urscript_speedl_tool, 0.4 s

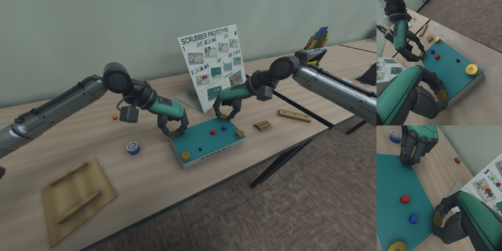R 135 316 353, 0 100 0, -85 0 52, 16, tips 13 30 124, 24 60 124, 7 63 125, -10 41 58, -21 40 53. L -45 315 271, 0 100 -1, -96 0 -28, 16, tips 16 -30 124, 24 -62 125, 6 -60 124, -9 -40 59, -21 -40 54. Base. Head 0 26. Camera 370, 0 72 69, 100 0 0

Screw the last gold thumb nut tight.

speedl(in_tool([-0.002, -0.001, 0.000, 0.00, -0.01, 0.58]), a=5) # right
rq_move(254) # right
set_thumb([0.003, 0.001, -0.002]) # right
set_index([0.000, 0.000, 0.000]) # right
set_middle([0.000, 0.000, 0.000]) # right
set_ring([-0.001, 0.002, -0.004]) # right
set_little([-0.001, 0.004, -0.006]) # right
speedl(in_tool([0.000, 0.000, 0.000, 0.01, -0.01, 0.58]), a=5) # left
rq_move(252) # left
set_thumb([0.000, 0.000, 0.000]) # left
set_index([0.000, 0.000, 0.000]) # left
set_middle([0.000, 0.000, 0.000]) # left
set_ring([-0.002, -0.004, -0.008]) # left
set_little([0.000, -0.001, -0.003]) # left
set_base([0.000, 0.000, 0.000])
set_head([0.00, 0.00])
